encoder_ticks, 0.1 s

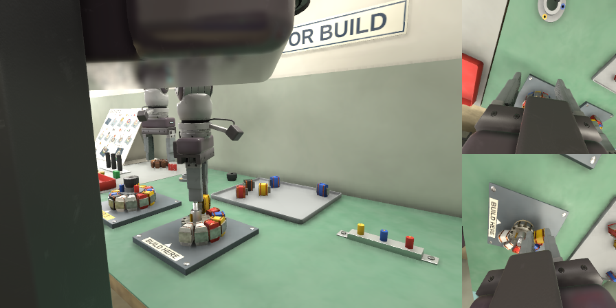R joints -27 42 42 105 0 -9 -56, 294 -71 79, 0 0 -100, 99 -13 0, 23. L joints -10 66 20 54 0 41 -9, 562 106 110, 0 0 -100, -32 -95 0, 71. Torso joints 852. Base. Camera -258 -197 259, 98 10 -17, 9 -100 -2
1743,2526,2521,3247,2046,1945,1415,23,1940,2793,2279,2657,2045,2512,1947,71,852,0,0,2048

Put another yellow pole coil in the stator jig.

1742,2539,2524,3237,2047,1939,1414,14,1940,2794,2279,2657,2045,2513,1947,71,852,0,0,2048
